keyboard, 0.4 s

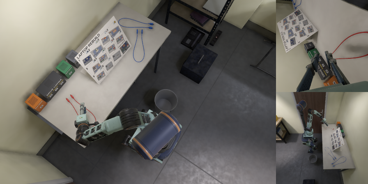R -375 1369 373, -21 55 81, 12 84 -54, 28. Base. Camera 1501, 0 94 33, 100 0 0

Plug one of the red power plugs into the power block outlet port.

> a29 f16 w30 k9 e8 j11
